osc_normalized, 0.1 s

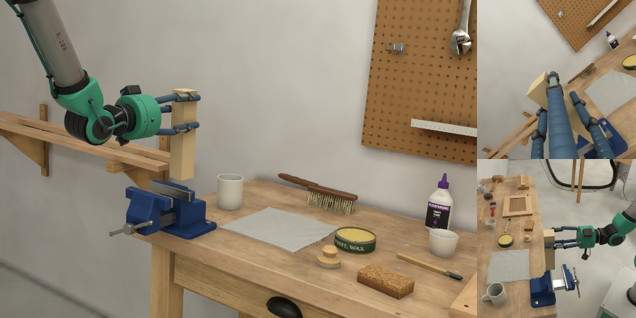R 607 -511 334, 67 -74 0, -74 -67 0, 62. Camera -767 -399 562, 95 -17 -24, -16 -99 6

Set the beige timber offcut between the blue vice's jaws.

[0.005, 0.100, -0.025, -0.003, 0.000, 0.018, 0.18]
